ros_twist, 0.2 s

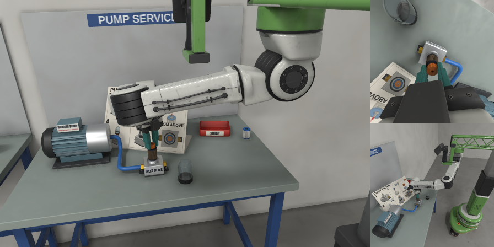R 711 321 978, 0 0 -100, -55 84 0, 26. Base. Camera -266 331 1508, 90 -14 -42, -16 -99 -3

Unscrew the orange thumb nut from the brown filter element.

twist: {linear: {x: 0.001, y: 0.001, z: 0.003}, angular: {x: 0.00, y: 0.00, z: 1.00}}
gripper: {position: 0.000}
cmd_vel: {linear: {x: 0.000, y: 0.000}, angular: {z: 0.00}}
